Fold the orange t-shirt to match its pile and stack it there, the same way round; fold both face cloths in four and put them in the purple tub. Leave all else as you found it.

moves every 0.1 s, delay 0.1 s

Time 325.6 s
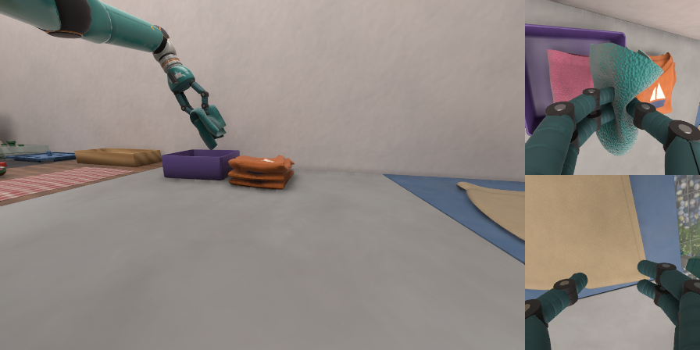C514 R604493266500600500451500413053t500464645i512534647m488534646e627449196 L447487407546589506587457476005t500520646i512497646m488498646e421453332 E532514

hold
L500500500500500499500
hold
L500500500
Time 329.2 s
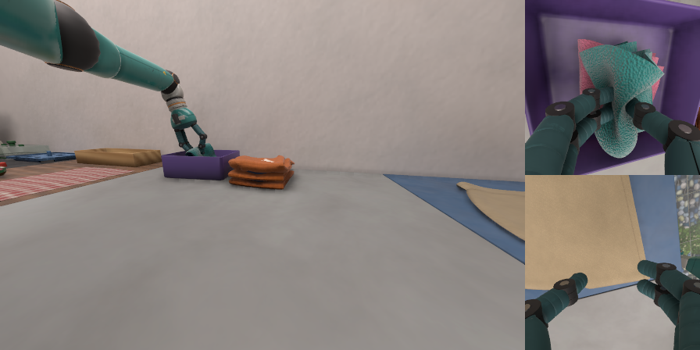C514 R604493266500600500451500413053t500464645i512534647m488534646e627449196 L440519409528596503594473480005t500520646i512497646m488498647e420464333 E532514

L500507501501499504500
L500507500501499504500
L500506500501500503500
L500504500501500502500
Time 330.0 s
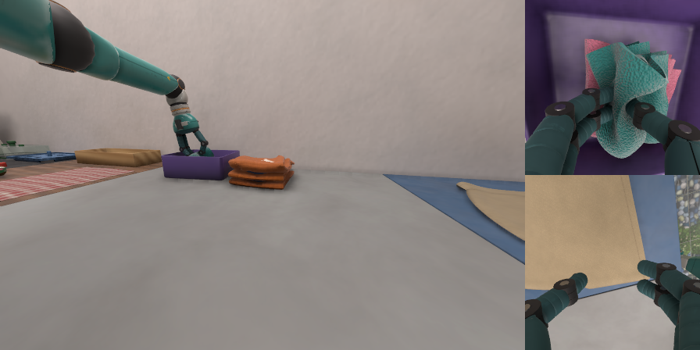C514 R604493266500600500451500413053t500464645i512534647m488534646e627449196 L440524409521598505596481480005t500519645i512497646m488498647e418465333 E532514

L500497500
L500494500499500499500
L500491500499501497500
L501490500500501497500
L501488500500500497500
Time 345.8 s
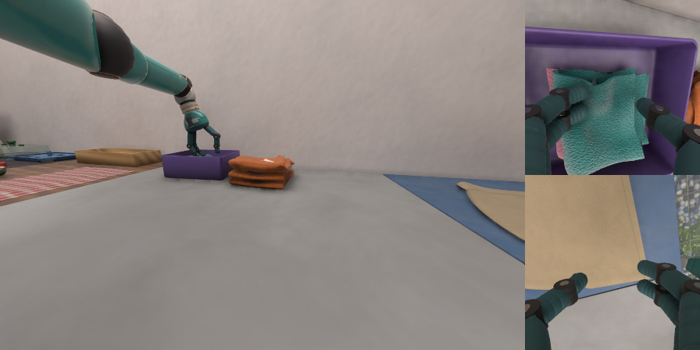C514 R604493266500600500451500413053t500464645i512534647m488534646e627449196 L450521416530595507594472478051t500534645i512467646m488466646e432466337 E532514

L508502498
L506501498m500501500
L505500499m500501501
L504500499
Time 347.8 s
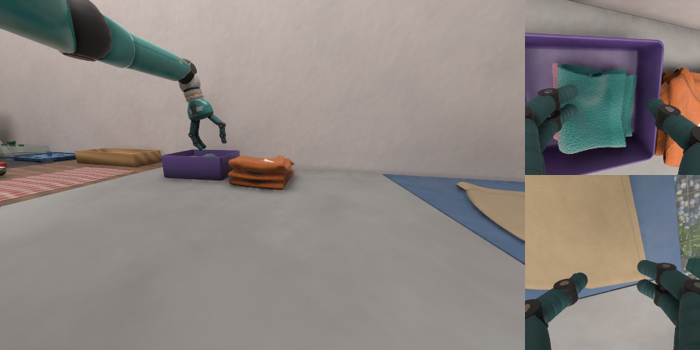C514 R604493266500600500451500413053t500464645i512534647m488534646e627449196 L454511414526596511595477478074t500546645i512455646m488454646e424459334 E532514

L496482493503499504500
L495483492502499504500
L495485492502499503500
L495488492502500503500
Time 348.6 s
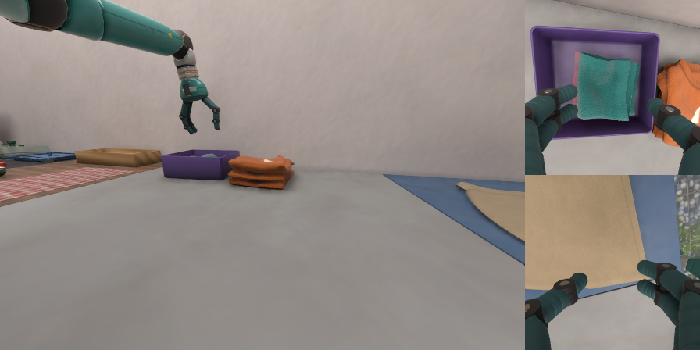C514 R604493266500600500451500413053t500464645i512534647m488534646e627449196 L450498408516597518597488479074t500546645i512455646m488454646e413451328 E532514

hold
L500500500
hold
Rt500496500i500505500m500504500 L500499499t500504500i500496500m500497500
Rt500487500i500513500m500513500 L501497494t500512500i500487500m500488500
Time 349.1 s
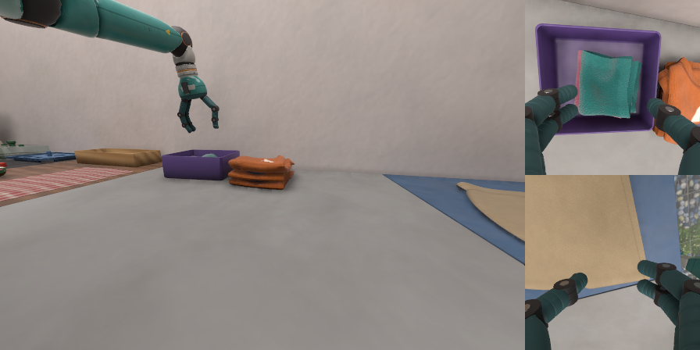C514 R604493266500600500451500413053t500464645i512534647m488534646e627449196 L449497406514597519597489479074t500546645i512455646m488454646e413451328 E532514

Rt500479500i500520500m500521500 L502494487499500501500t500521500i500480500m500480500
Rt500475500i500525500m500525500 L502490482t500524500i500480501m500480501
Rt500473500i500526500m500526500 L503488479499500501500t500518500
Rt500480500i500515500m500515501 L503488476498500502500t500508500i500490500m500490500
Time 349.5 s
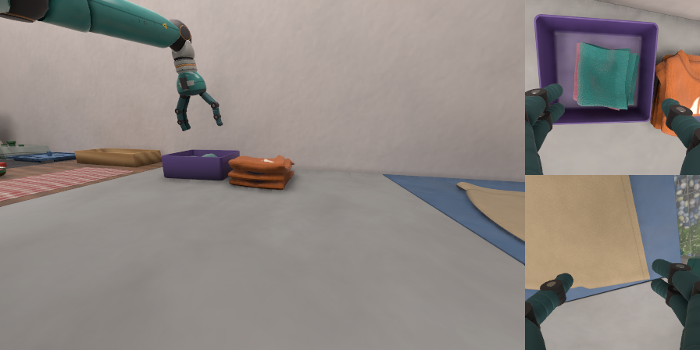C514 R604493266500600500451500413093t500444646i512554647m488554647e627449196 L450495401513597518597490480114t500567646i512436647m488436647e409449326 E532514

Rt500490500i500511499m500511499 L503489474498500502500m500495499
L504489471498500502500
L505491468497500502500
Rm500501500 L505495466497501502500
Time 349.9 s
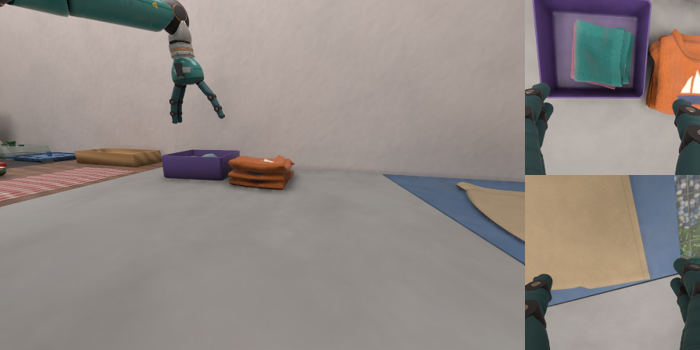C514 R604493266500600500451500413126t500425646i512573647m488573647e627449196 L451490390511598516598493480126t500575646i512426647m488427647e403447321 E532514

L506498465497502502500
L506499463497502502500
L507500462497503502500
L507500462497503502500
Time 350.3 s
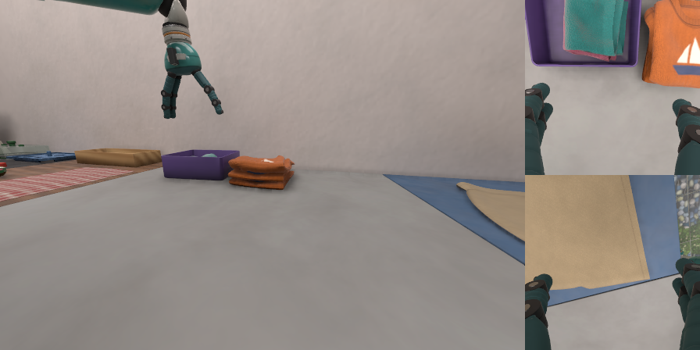C514 R604493266500600500451500413126t500425646i512574647m488574647e627449196 L454488374508599512597495478126t500575646i512426647m488426646e398446316 E532514

L507500461496503502500
L507500462496503502500
L507500463497503502500
L507500465497503502500
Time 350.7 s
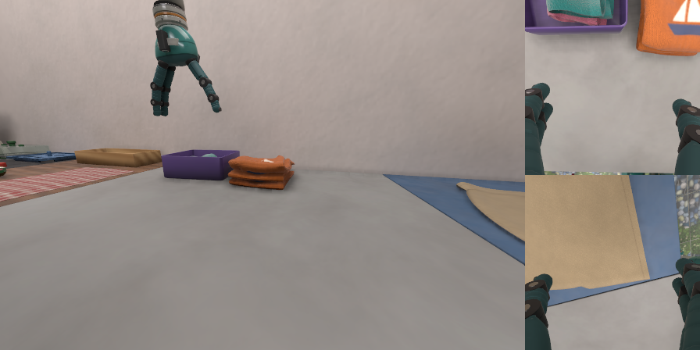C514 R604493266500600500451500413126t500425646i512574647m488574647e627449196 L457488357505600507596497474126t500575646i512426647m488426646e394445312 E532514

L507499467497503501500
L507499469497503501500
L506500471497502502500
L506500474498502502500
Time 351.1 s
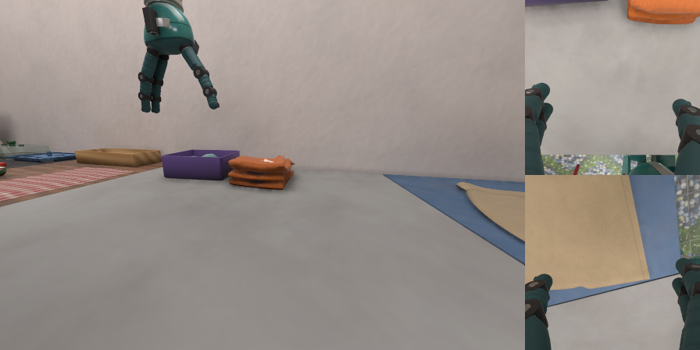C514 R604493266500600500451500413126t500425646i512574647m488574647e627449196 L460488342503600504595499470126t500575646i512426647m488426646e392444310 E532514

L505500477498502501500
L504501480498502500500
L504500485498501500500
L502500492
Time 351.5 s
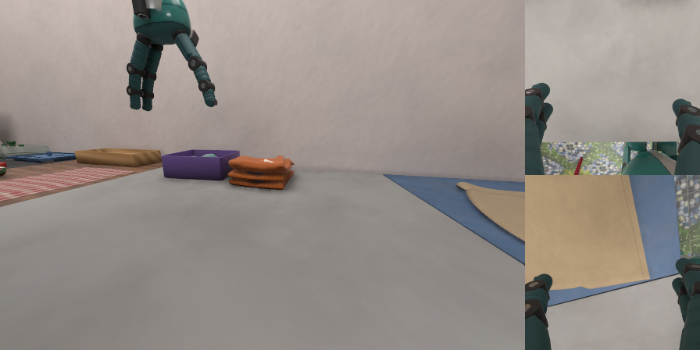C514 R604493266500600500451500413126t500425646i512574647m488574647e627449196 L462488331501600501594500467126t500575646i512426647m488426646e392444309 E532514

L501500497
hold
hold
hold
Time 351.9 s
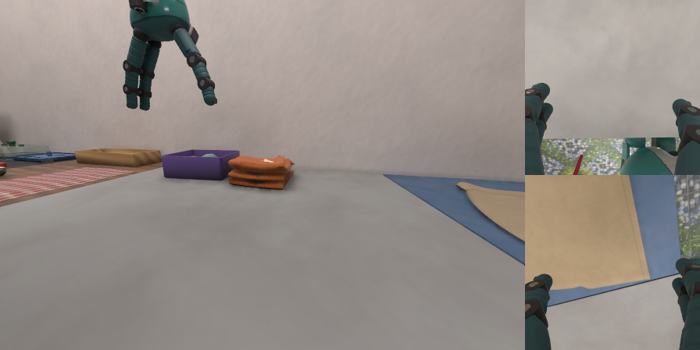C514 R604493266500600500451500413126t500425646i512574647m488574647e627449196 L462488328501600500594499467126t500575646i512426647m488426646e392444310 E532514

hold
hold
hold
hold
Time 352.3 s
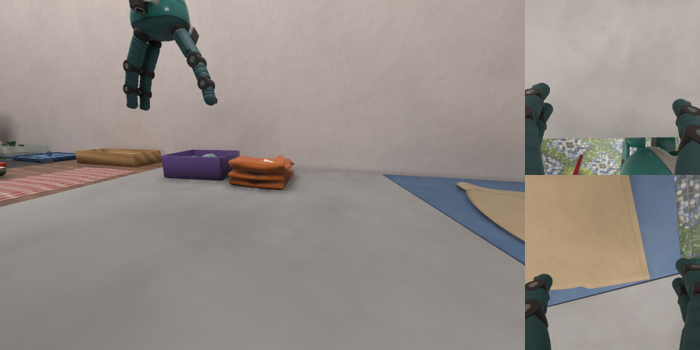C514 R604493266500600500451500413126t500425646i512574647m488574647e627449196 L462488329501600500594499467126t500575646i512426647m488426646e392444310 E532514

hold
hold
hold
hold
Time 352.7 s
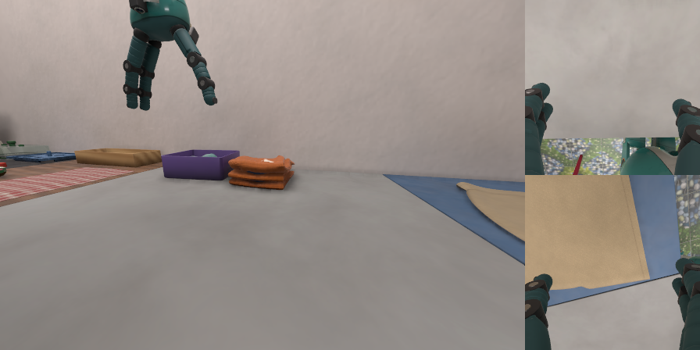C514 R604493266500600500451500413126t500425646i512574647m488574647e627449196 L462488329501600500594499467126t500575646i512426647m488426646e392444310 E532514

done
